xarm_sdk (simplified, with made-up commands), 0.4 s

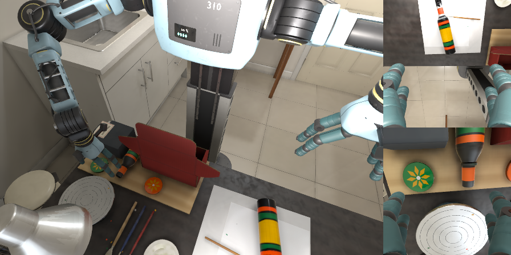R 425 -234 109, -1 7 -100, 3 100 7, 112, tips 19 -66 131, 19 66 131, -19 66 131, -19 -66 131. L 357 377 445, 0 0 -100, 0 -100 0, 112, tips 19 66 131, 19 -66 131, -19 -66 131, -19 66 131. Base. Camera 678 189 785, -61 -21 -76, -38 93 4
right.set_servo_cartesian([425.1, -234.0, 109.1, 176.0, -0.6, 178.2])
right.set_gripper_position(850)
right.move_thumb(18.6, -65.9, 131.1)
right.move_index(18.6, 65.8, 131.2)
right.move_middle(-18.6, 65.8, 131.2)
right.move_ring(-18.6, -65.8, 131.2)
left.set_servo_cartesian([356.7, 376.6, 445.3, 179.9, 0.1, 0.1])
left.set_gripper_position(850)
left.move_thumb(18.6, 66.0, 131.1)
left.move_index(18.6, -66.1, 131.1)
left.move_middle(-18.6, -66.1, 131.1)
left.move_ring(-18.6, 66.1, 131.1)
base.move(0.0, 0.0, 0.0)

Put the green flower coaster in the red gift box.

right.set_servo_cartesian([403.9, -290.2, 72.6, 180.0, 0.0, 180.7])
right.move_thumb(18.6, -65.8, 131.2)
right.move_index(18.6, 65.7, 131.2)
right.move_middle(-18.6, 65.7, 131.2)
right.move_ring(-18.6, -65.7, 131.2)
left.set_servo_cartesian([357.4, 377.5, 444.9, 180.0, 0.1, 0.1])
